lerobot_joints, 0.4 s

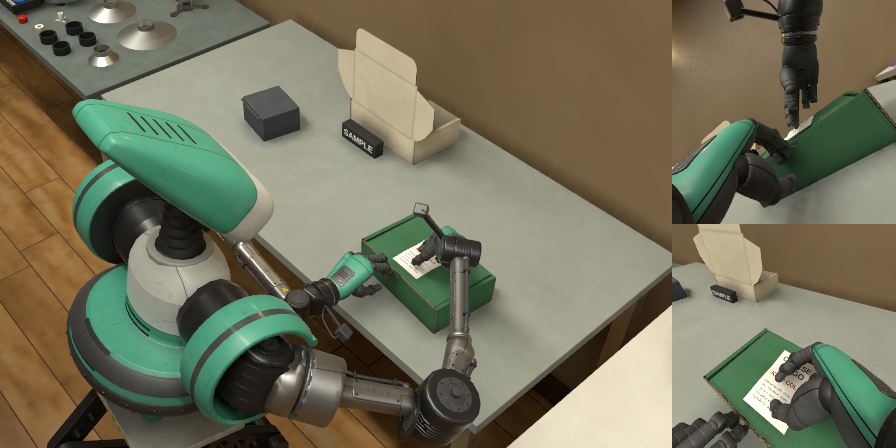R joints 74 37 -69 91 79 -50 39, 573 -3 879, -24 52 -82, 94 33 -7, 34, tips 15 28 124, 24 65 125, 9 89 130, -10 40 66, -21 39 60. L joints 56 30 -93 116 -40 -94 95, 491 24 832, 74 8 -67, -67 -7 -74, 20, tips 15 -29 124, 24 -65 125, 6 -64 125, -10 -40 66, -22 -39 59. Torso joints 205. Base. Camera -268 -866 2066, 43 60 -68, 82 -58 1
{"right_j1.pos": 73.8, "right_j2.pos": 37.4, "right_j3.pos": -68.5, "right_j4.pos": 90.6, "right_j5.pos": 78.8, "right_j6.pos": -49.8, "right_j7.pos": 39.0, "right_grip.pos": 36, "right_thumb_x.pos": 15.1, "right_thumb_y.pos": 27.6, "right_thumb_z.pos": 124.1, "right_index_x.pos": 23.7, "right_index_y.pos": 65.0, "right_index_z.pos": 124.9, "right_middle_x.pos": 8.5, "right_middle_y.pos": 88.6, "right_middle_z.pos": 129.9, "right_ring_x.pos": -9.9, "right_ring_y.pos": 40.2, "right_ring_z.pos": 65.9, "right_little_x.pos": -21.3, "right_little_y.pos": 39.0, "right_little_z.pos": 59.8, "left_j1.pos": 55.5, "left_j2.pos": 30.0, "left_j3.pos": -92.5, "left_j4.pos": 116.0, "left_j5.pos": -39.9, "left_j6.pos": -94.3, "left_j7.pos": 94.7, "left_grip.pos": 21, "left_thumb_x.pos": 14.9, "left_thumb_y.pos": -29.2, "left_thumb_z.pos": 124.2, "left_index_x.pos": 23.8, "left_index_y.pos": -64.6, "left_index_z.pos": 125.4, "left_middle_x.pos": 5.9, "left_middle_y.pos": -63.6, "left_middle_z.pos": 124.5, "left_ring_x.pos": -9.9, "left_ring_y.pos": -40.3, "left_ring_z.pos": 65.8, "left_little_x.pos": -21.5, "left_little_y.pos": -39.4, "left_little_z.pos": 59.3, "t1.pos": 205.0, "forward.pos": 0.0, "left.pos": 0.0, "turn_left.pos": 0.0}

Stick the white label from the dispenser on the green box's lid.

{"right_j1.pos": 71.9, "right_j2.pos": 41.1, "right_j3.pos": -69.2, "right_j4.pos": 98.5, "right_j5.pos": 76.7, "right_j6.pos": -50.9, "right_j7.pos": 44.1, "right_grip.pos": 23, "right_thumb_x.pos": 15.2, "right_thumb_y.pos": 28.1, "right_thumb_z.pos": 123.8, "right_index_x.pos": 23.6, "right_index_y.pos": 65.2, "right_index_z.pos": 125.0, "right_middle_x.pos": 5.4, "right_middle_y.pos": 62.7, "right_middle_z.pos": 126.7, "right_ring_x.pos": -9.3, "right_ring_y.pos": 40.2, "right_ring_z.pos": 65.8, "right_little_x.pos": -21.0, "right_little_y.pos": 38.8, "right_little_z.pos": 60.3, "left_j1.pos": 55.6, "left_j2.pos": 30.0, "left_j3.pos": -92.3, "left_j4.pos": 116.3, "left_j5.pos": -39.6, "left_j6.pos": -94.3, "left_j7.pos": 94.2, "left_grip.pos": 22, "left_thumb_x.pos": 14.7, "left_thumb_y.pos": -29.2, "left_thumb_z.pos": 124.2, "left_index_x.pos": 23.7, "left_index_y.pos": -65.1, "left_index_z.pos": 125.9, "left_middle_x.pos": 6.1, "left_middle_y.pos": -64.5, "left_middle_z.pos": 125.8, "left_ring_x.pos": -9.9, "left_ring_y.pos": -40.2, "left_ring_z.pos": 65.8, "left_little_x.pos": -21.3, "left_little_y.pos": -39.4, "left_little_z.pos": 58.9, "t1.pos": 204.4, "forward.pos": -0.1, "left.pos": -0.2, "turn_left.pos": 0.0}
